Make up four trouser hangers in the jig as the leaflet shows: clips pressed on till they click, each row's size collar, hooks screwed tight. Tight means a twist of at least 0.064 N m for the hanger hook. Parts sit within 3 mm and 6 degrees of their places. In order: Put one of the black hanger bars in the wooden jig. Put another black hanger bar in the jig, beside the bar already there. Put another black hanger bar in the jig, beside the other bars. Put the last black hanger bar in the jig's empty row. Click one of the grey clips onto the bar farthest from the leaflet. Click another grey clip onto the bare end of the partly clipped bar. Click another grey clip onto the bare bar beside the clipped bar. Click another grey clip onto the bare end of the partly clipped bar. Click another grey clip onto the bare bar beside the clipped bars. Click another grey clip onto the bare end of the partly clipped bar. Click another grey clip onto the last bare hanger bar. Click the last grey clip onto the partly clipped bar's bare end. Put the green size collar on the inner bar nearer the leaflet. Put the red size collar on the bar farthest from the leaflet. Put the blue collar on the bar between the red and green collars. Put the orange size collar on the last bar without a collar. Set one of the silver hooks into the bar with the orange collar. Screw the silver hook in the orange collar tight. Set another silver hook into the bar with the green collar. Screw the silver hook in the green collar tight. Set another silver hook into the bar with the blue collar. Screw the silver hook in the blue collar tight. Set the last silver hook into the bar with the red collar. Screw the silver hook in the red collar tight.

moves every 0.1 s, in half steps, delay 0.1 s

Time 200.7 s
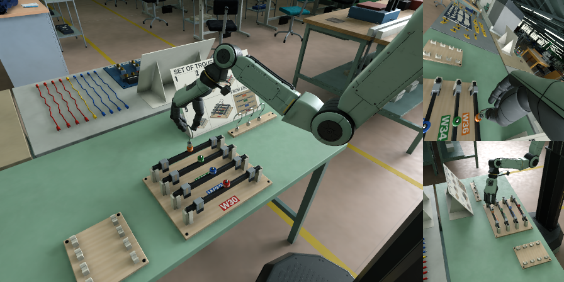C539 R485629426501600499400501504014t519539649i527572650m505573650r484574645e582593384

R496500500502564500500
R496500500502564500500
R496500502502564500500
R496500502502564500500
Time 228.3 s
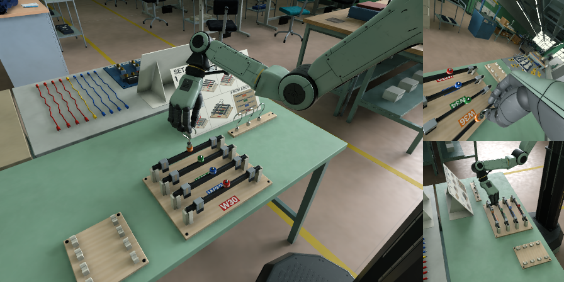C539 R486630427501600500445500416015t520539649i527573650m505572650r484573645e562579402

R498500496500570500500t500501500
R496502498500568502500m501500499
R496502498500568502500
R498500498502570500500
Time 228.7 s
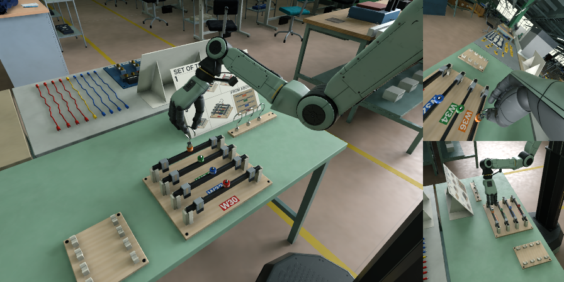C539 R485630427501600499408500462015t519539649i527573650m506573650r484573645e576590390

R496500498502570500500
R496500498502568500500
R496500500500566500500t500501499
R496502500500566502500
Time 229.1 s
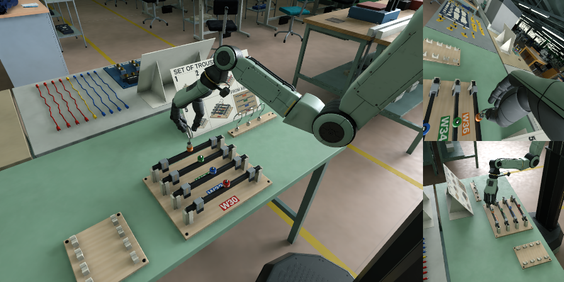C539 R485630426501600499400501507015t519539649i527573650m506573650r484573645e582594383

R496502502502564500500m499499500
R496500502502562500500t500501500
R496500500502562500500
R498500500502562500500
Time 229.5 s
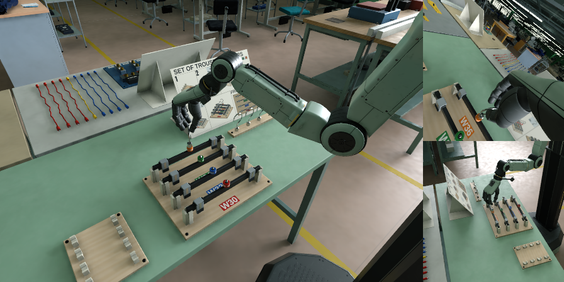C539 R484630427500600499415500553015t519539648i527573650m505573650r484573645e585596377

R498500502502564500500
R496500504500566498500
R496500504500568498500
R498500504502570498500t501501500
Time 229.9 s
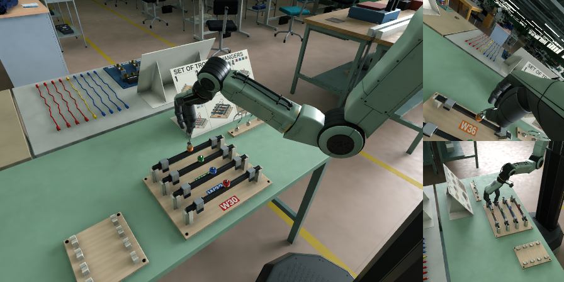C539 R483630427499600499452501587015t519539649i527573650m505573650r484573645e581595374

R500502502502564498500
R500500502500556498500m501498500
R500500502500548498500t502503499
R500502502500542498500m500497499
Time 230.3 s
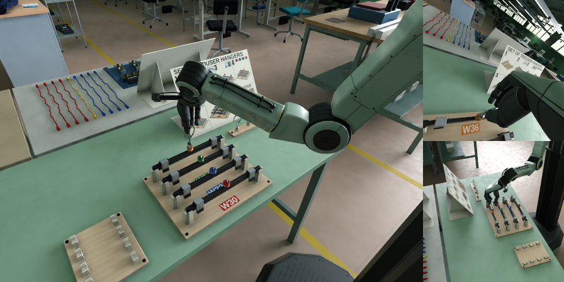C539 R483630428498600500496500600017t518538649i527573650m505575651r484573645e571591374

R500502502500534498500t503504499m500496498
R500502502500528498500t504505499
R500500500500518498500m500495498
R500502500498508500500t505507499
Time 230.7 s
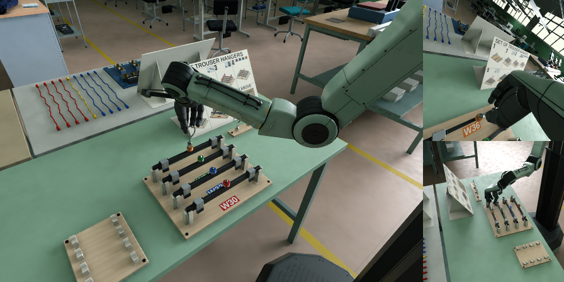C539 R483630428499600501520500598019t517537649i527573650m506575650r484573645e564588375

Rt506507499m499494498
Rt507508499m499493498
R500502500t507509499
R500502500500488498500t508505499i500504500m500497498r500504500
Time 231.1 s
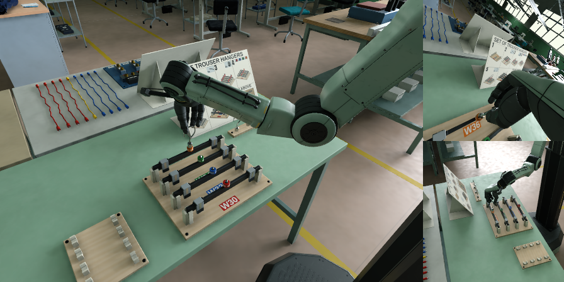C539 R483630428499600500522500598019t516536649i527573650m505575651r484573645e563587376

R500502498500466498500t508501499i500508500m500501498r500508500
R500500496500450500500t508496498i500511500m500504497r500510500
R502498496500442502500t505491499i500510500m500507498r500509500
R502484498500452502500t500490500i500506500m500509500
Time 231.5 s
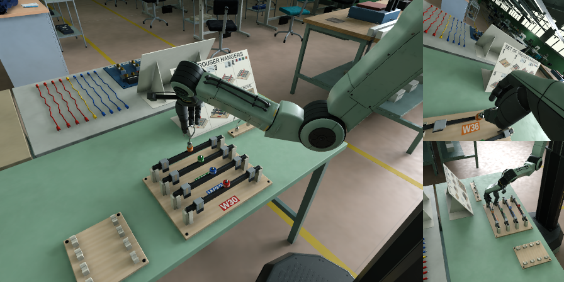C539 R483630428500600500493500600025t524535648i527582650m505577648r484582645e569590375

R502464500t496493501m500507502r500503500
R512460512502492502500t495497501
R533474531502492502500
R558492552502488500500t498500500
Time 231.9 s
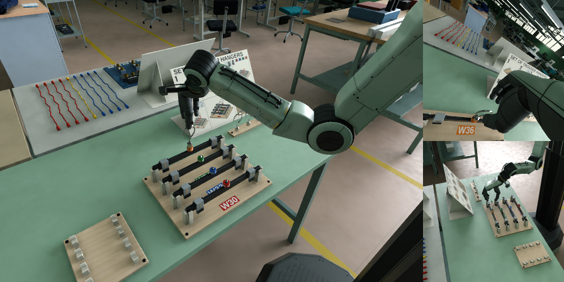C539 R485623430499600500475499597040t521527649i528586650m505586650r484586645e574592375

R579504573502484502500
R591516583502482502500
R593524583504482502500
R589528581504484502500
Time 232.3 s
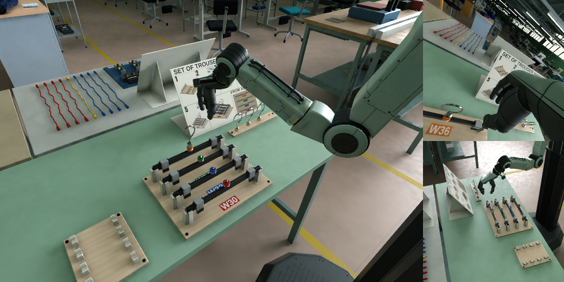C539 R503625446498600501463498593040t520527649i528586650m505586650r484586645e587596376

R589528581504484502500
R589528581506484502500
R591530583506486500500
R591532583504488500500
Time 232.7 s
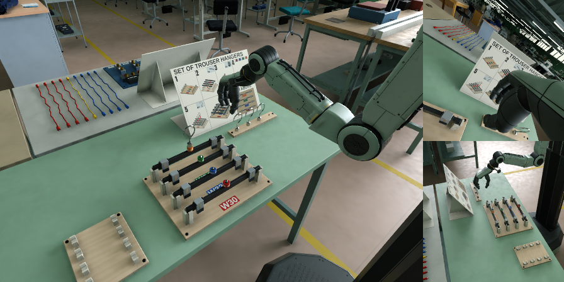C539 R523631464496600504452495587040t520527649i528586650m505586650r484586645e598598376

R591532581504488500500
R591530583504488500500
R591530583504490500500
R587528581504492500500
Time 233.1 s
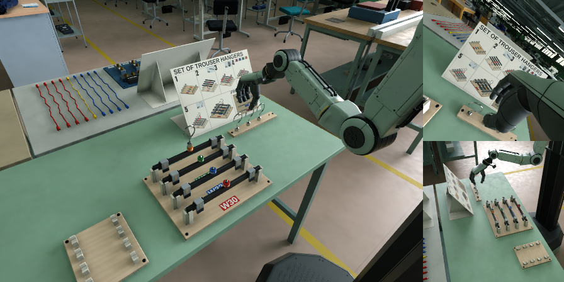C539 R543638483495600505443493582040t520527649i528586650m505586650r484586645e602598379

R583524575502494500500
R568518562
R546512544
R525506523502500498500
